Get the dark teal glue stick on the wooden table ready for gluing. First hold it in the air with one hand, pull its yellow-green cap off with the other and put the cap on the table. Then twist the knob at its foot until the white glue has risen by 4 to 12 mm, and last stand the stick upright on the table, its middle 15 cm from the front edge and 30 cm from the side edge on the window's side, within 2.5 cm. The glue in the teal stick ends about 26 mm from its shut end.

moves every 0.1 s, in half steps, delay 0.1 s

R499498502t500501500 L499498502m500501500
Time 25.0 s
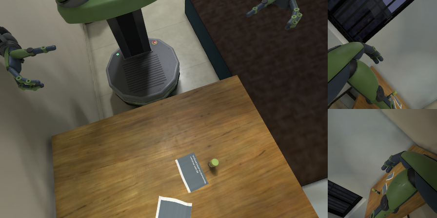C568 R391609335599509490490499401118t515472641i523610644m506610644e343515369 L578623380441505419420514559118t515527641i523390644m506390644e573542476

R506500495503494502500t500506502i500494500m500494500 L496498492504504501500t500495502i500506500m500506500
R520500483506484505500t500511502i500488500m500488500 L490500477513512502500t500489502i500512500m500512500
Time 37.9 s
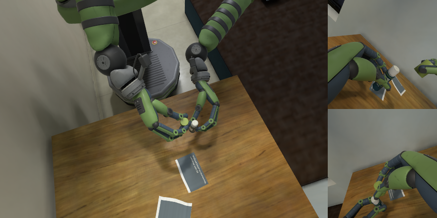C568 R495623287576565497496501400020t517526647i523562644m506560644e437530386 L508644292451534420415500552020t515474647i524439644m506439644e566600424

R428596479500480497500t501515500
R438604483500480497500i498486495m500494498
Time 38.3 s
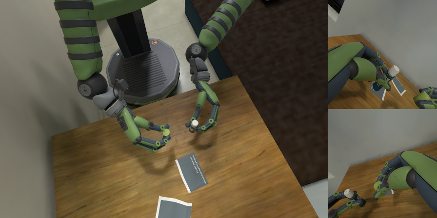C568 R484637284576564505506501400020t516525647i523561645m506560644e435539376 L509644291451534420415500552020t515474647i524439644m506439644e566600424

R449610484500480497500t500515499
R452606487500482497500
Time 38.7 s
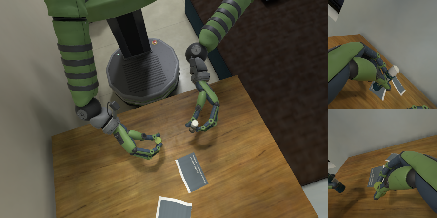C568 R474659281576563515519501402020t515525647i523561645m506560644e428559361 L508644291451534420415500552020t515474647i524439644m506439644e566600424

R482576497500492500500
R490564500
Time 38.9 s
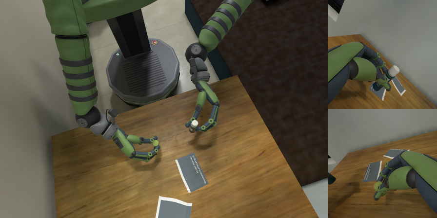C568 R472667280575563518523500403020t515525647i523561645m506560644e427566358 L508644291451534420415500552020t515474647i524439644m506439644e566600424

R497546500
R497534500t501511500i499490496m500496498
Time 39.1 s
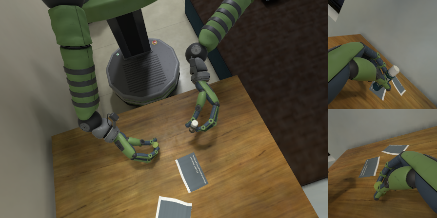C568 R471673280575563519524501403020t515525647i523561645m506560644e426570357 L508644291451534420415500552020t515474647i524439644m506439644e566600424

R499518502t500504500i500497499m500498499
Rt500499500i500501500m500501500
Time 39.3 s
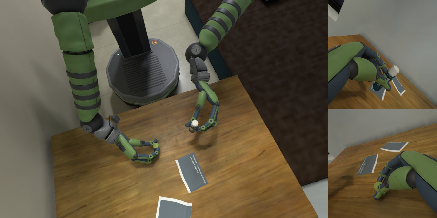C568 R471676280575563519524500403021t516525647i523561644m506560644e426572357 L508644291451534420415500552020t515474647i524439644m506439644e566600424

Rt499499500
Rt500499500i499502500m500502500
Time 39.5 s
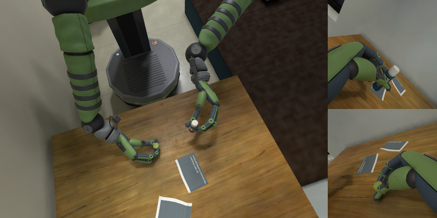C568 R471676280575563519524500403023t516523647i523562645m506561644e426572357 L508644292451534420415500552020t515474647i524439644m506439644e566600424

Rt500498500i500502500m500503500
Rt500495500i500504500m500505500
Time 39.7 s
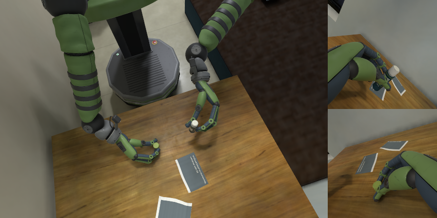C568 R471676280575564519524500403026t515522647i523563645m506562644e426573357 L508645291451534420415500552020t515474647i524439644m506439644e566600424

Ri500503499m500505500
Ri500500499
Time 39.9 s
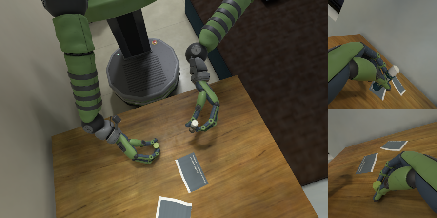C568 R471676280575564519524500403031t515519647i523566645m506565644e426572357 L508644291451534420415500552020t515474647i524439644m506439644e566600424

hold
hold
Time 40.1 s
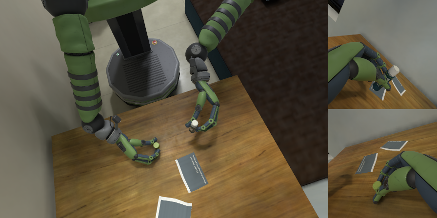C568 R471676280575564519524500403034t515517647i523565644m506567644e426572357 L508644291451534420415500552020t515474647i524439644m506439644e566600424

hold
R486468499501502498500t500496500i500503500m500503500 L496492502507500510500
R477440498504504498500m500502500 L494486501516500522500
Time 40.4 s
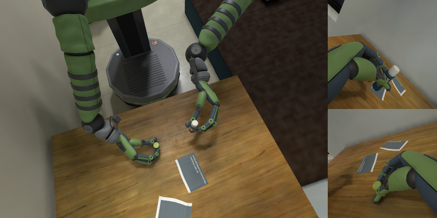C568 R471676280575563519524501403036t515516647i523566644m506568644e426572357 L508645292450534420415498552020t515474647i524439644m506439644e566600424

R473420500512512494500e492432507 L492478501523500532500
R480424507522518491500m500499500e494432511 L492476501526500535500
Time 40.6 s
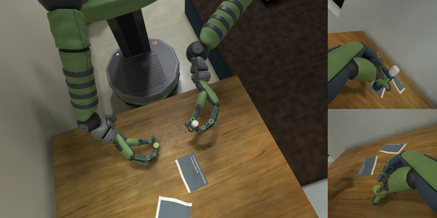C568 R469670280576563518522502403040t515514647i523568644m506569644e426569357 L508643292448534422415490552020t515474647i524439644m506439644e566598424

R492440514530524487500 L492478501528502536500
R500454517532526487500 L492476501528502536500
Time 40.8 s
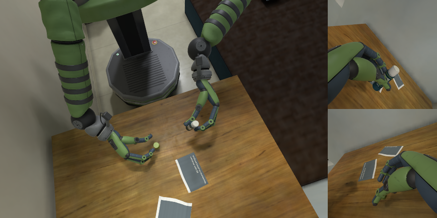C568 R468664280579559518516508402040t515513647i523568644m506569644e425562358 L507642292444534424417477551020t515474647i524439644m506439644e566593423

R504466521535528486500 L492478501527502538500
R506468519534528488500e495472504 L492478501527500538500e492430487
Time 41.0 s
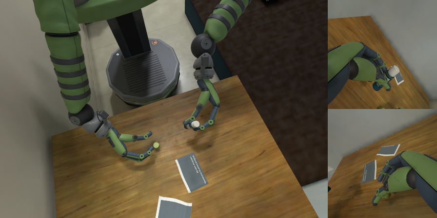C568 R468659282583553516507520402040t515513647i523568644m506568644e424555359 L506639292439533428422460548020t515474647i524439644m506439644e566583422

R506470519535528486500e493458510 L493480502527500538500e487428488
R507470520534528488500 L492478501528500536500e482418481
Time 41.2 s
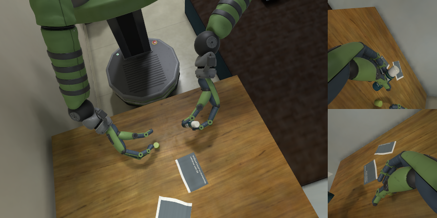C568 R469657284587548515500530405040t515513647i523568644m506568644e424552361 L505638292435532431427447544020t515474647i524439644m506439644e566577421

R506468522534528488500 L490478503528502536500
R506470522532528487500 L490480503526502535500
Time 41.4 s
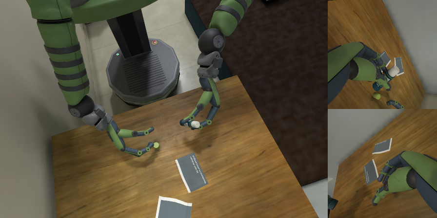C568 R470654285590543512493540409040t515513647i523568644m506568644e423547362 L504636292431530434434436539020t515474647i524439644m506439644e564570420

R506472519530526487500 L493480502523500532500e468420479
R505472516528524489500 L496480499521498528500e479456484
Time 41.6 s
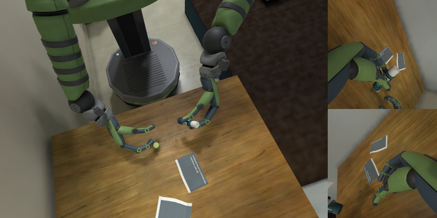C568 R471651287592538508487549414040t515513647i523568644m506568644e422543363 L504634292428527436441427535020t515474647i524439644m506439644e561562418

R504474518527522490500 L494484501521498528500e498502496
R506472519528524489500 L492482501523500532500e514542505
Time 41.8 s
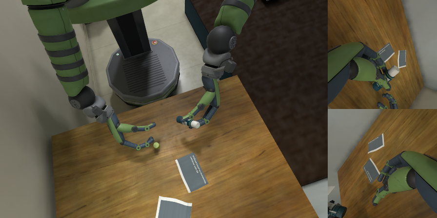C568 R471649288594535504483556419040t515513647i523568644m506568644e421540364 L503633292426525437447420530020t515474647i524439644m506439644e560560418

R507470520531526488500 L489484504525502536500e523570512
R509470522532526487500 L489480504527502538500e520578507
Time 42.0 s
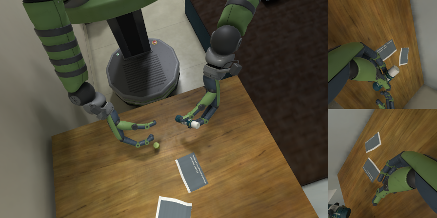C568 R472646289595531500479564426040t515513647i523568644m506568644e419536365 L503631292424522439456413523020t515474647i524439644m506439644e562565419

R509466522532526487500 L489480504527502538500
R508468523532528487500 L488480503527502538500
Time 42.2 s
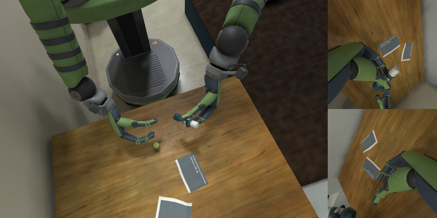C568 R473643291596528495476572435040t515513647i523568644m506568644e417533366 L502629293421518441466407516020t515474647i524439644m506439644e564571419

R508466523535528486500 L488482503527502538500
R508468523535528486500 L489482502527500538500
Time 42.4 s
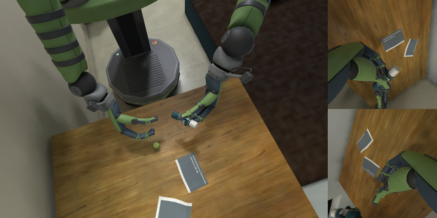C568 R474641292596525489473579445040t515513647i523568644m506568644e414529367 L501628293419514443477403509020t515474647i524439644m506439644e564576419

R508468523535528486500 L490480503527500538500
R508468523532528487500 L488480503525500536500
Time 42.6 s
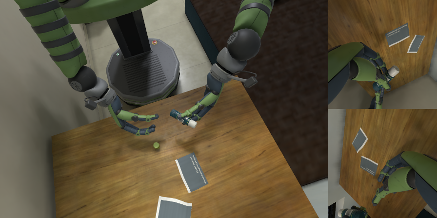C568 R475638294596522483473586456040t515513647i523568644m506568644e411525367 L500626293418509443489401500020t515474647i524439644m506439644e564580418

R508466523532528487500 L489480504524502535500
R509466522532528487500 L489484504523502532500
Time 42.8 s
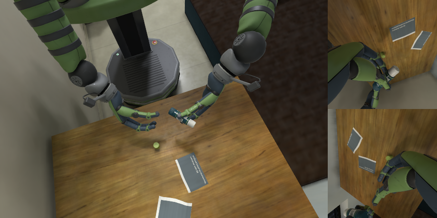C568 R476635295595520477473591467040t515513647i523568644m506568644e408522368 L499624293417504444500400493020t515474647i524439644m506439644e563584417

R509466522534526488500 L490486503518500526500
R509466522535526486500 L494490501511500516500
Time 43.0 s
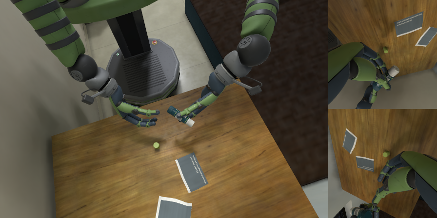C568 R476633297594519472474594476040t515513647i523568644m506568644e406521368 L499623293417501445507401487020t515474647i524439644m506439644e563585417

R509464522534528485500
R509466524534528485500
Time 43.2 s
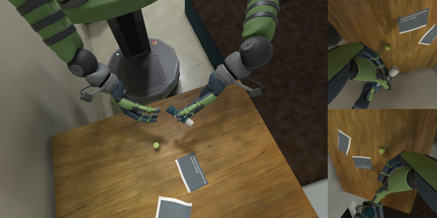C568 R477629298592519465477597491040t515513647i523568644m506568644e399517368 L498622293417499445512402484020t515474647i524439644m506439644e562587416

R511466526532528487500
R510466523534528488500e441490488
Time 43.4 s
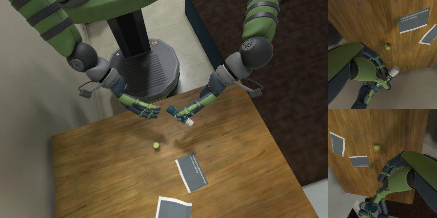C568 R478626300589519459481598503040t515513647i523568644m506568644e395515368 L498622293417499445512402484020t515474647i524439644m506439644e562587416

R510464523532528487500e458488496
R509466522534528485500e477484508
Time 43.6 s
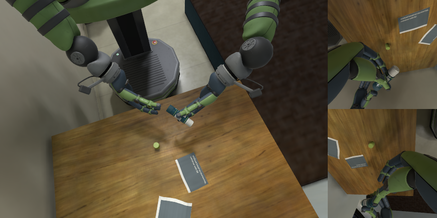C568 R479624301587520455484598512040t515513647i523568644m506568644e393515368 L498622293417499445512402484020t515474647i524439644m506439644e562587416

R509468522532526487500e502478521
R509472522531524488500 Li496522491m500511496
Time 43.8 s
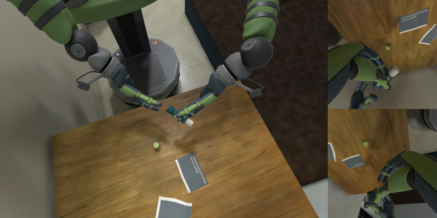C568 R480621302584521449490597522040t515513647i523568644m506568644e390513368 L498622293417499445512402484020t515474647i524439644m506439644e562587416

R505478516523518492500
R502486511514512495500
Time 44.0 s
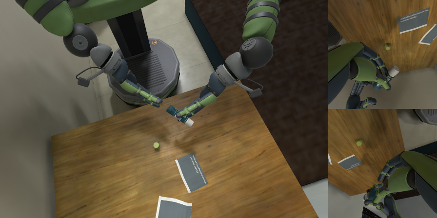C568 R481618304580523445496594533040t515513647i523568644m506568644e391510372 L498622293417499445512402484020t515474647i523439644m506439644e562587416

R499494504
hold
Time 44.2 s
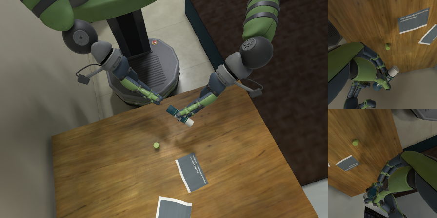C568 R481618304579524444497593536040t515513647i523568644m506568644e392509373 L498622293417499445512402484020t515474647i523439644m506439644e562587416

hold
hold
hold
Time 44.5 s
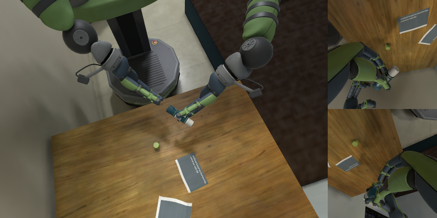C568 R481618304579524444497593536040t515513647i523568644m506568644e392509373 L498622293417499445512402484020t515474647i523439644m506439644e562587416

hold
R499498504
hold
R500498503
hold
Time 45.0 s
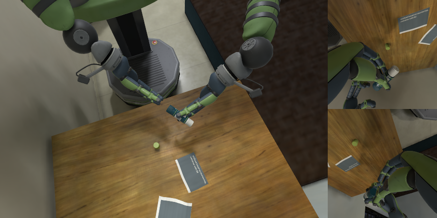C568 R481618305579524444497593536040t515513647i523568644m506568644e392509373 L498622293417499445512402484020t515474647i523439644m506439644e562587416

hold
hold
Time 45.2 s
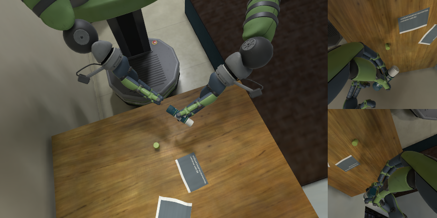C568 R481618304579524444497593536040t515513647i523568644m506568644e393509373 L498622293417499445512402484020t515474647i523439644m506439644e562587416

R510502493
R522506484501498498500
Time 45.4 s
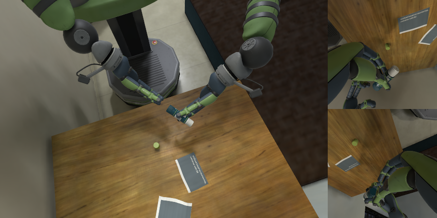C568 R481618304579524444497593536040t515513647i523568644m506568644e393510373 L498622293417499445511402484020t515474647i523439644m506439644e562587416

R534510475
R532510474
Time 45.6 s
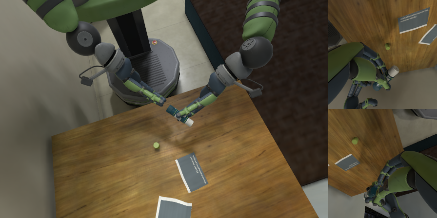C568 R484619302580524444497593536040t515513647i523568644m506568644e397511373 L498622293417499445512402484020t515474647i523439644m506439644e562587416

R528508479
R519506484
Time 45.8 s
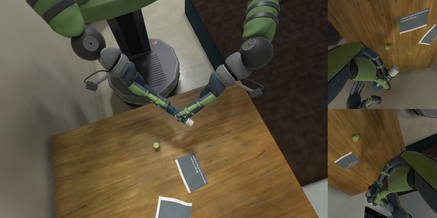C568 R487620300580524445497593536040t515513647i523568644m506568644e398512372 L498622293417499445512402484020t515474647i523439644m506439644e562587416

R512502491
hold
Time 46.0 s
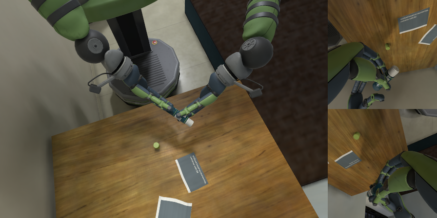C568 R489620299580524445497593536040t515513647i523568644m506568644e402514372 L498622293417499445512402484020t515474647i523439644m506439644e562587416

hold
Rt500502500i500497500m500497500
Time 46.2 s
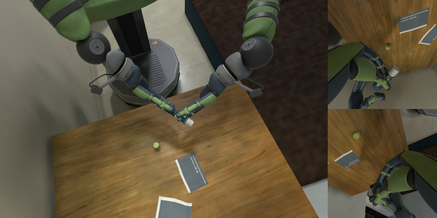C568 R489620298580524444497593536040t515513647i523568644m506568644e402515372 L498622293417499445512402484020t515474647i523439644m506439644e562587416

Rt500504500i500495500m500495500
Ri500495500m500495500
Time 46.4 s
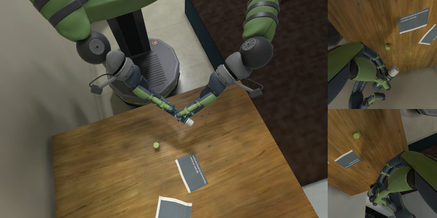C568 R489620298580524444497593536035t515515647i523565644m506565644e402515372 L498622293417499445512402484020t515474647i523439644m506439644e562587416

Rt500504500i500495500m500495500 Lt504470496
Rt500504500i500495500m500495500
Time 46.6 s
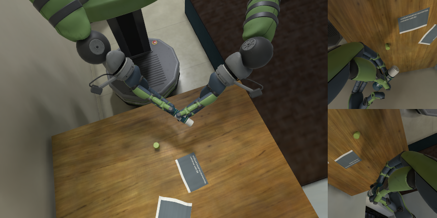C568 R489620298580524444497593536030t515518647i523562644m506562644e402515372 L498622293417499445512402484020t515474647i523439644m506439644e562587416

Rt500504500i500495500m500495500
Rt500504500i500495500m500495500
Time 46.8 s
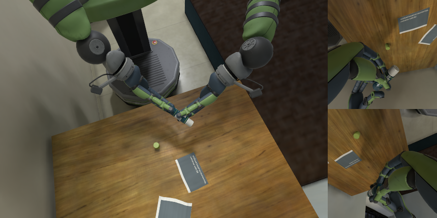C568 R489620298580524444497593536025t515520647i523560644m506559644e402515372 L498622293417499445512402484020t516474647i523439644m506439644e562587416

Rt500499500i500500499m500494500
Rt500502500i500498499m500499499
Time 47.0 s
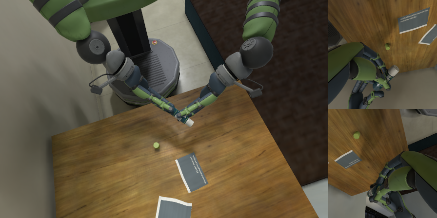C568 R489620299580524444497593536023t515519647i523559644m506557645e402514372 L498622293417499445512402484020t516474647i523439644m506439644e562587416

Rt500507500i499495498m500499498
Rt500511500i499494498
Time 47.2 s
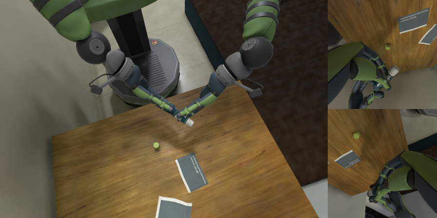C568 R489620298580524444497593536023t515520647i523559644m506557644e402514372 L498622293417499445512402484020t516474647i523439644m506439644e562587416

Rt500509501m500498499
R497498500496498502500i499493498m500496499
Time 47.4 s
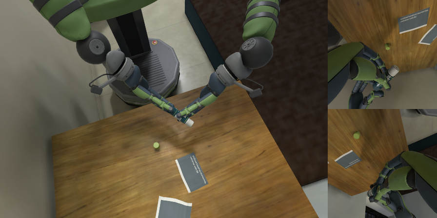C568 R489620298580524444497593536022t515522647i523559644m506558644e402514372 L498622293417499445512402484020t516474647i523439644m506439645e562587416

R497498500478494516500
R498498503457488530500t501508500
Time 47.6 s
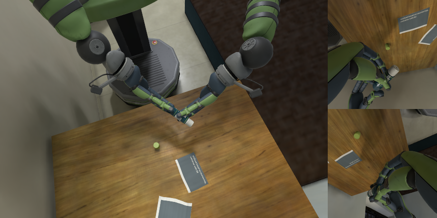C568 R489621298580524445495594533021t515521647i523558644m506557644e402514372 L498622293417499445512402484020t516474647i523439644m506439645e562587416

R499500504442482541500t501509500e482504487
R498500503426478552500e478514476
